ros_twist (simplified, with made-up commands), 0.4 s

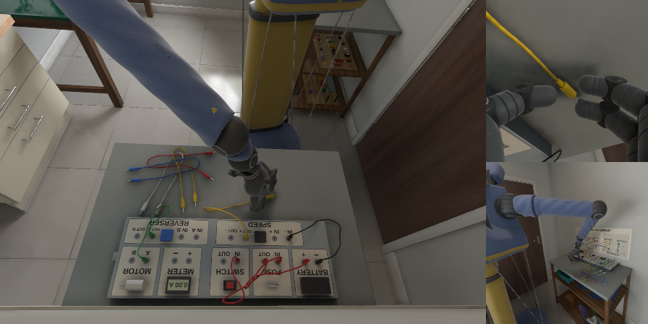R 661 -278 27, 6 37 -93, -83 53 16, 20, tips 0 -22 159, 15 21 160, -15 20 161. Base. Camera 961 -482 793, -49 17 -86, 21 97 8

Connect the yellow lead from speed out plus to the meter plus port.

twist: {linear: {x: 0.008, y: 0.019, z: -0.014}, angular: {x: 0.00, y: 0.00, z: 0.12}}
gripper: {position: 0.020}
thumb: {thumb_x: 0.000, thumb_y: 0.000, thumb_z: 0.000}
index: {index_x: 0.000, index_y: 0.000, index_z: 0.000}
middle: {middle_x: 0.000, middle_y: 0.000, middle_z: 0.000}
cmd_vel: {linear: {x: 0.000, y: 0.000}, angular: {z: 0.000}}
